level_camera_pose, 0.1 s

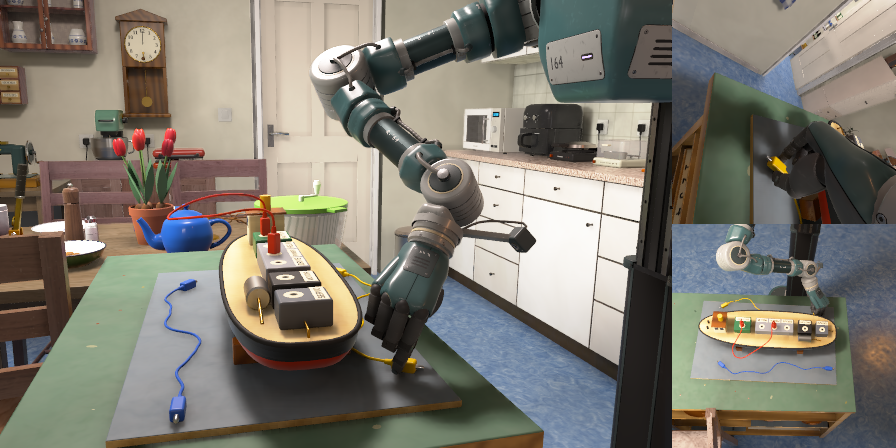R 81 291 642, -23 97 9, -38 0 -92, 4, tips 15 32 125, 16 60 127, 7 43 74, -10 40 66, -21 39 59. Camera 1136, 0 19 98, 100 0 0
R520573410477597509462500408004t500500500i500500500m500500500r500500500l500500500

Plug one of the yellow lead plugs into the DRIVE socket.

R520573411477597509462500408000t501506498i501493497m500500497r500500497l501501498
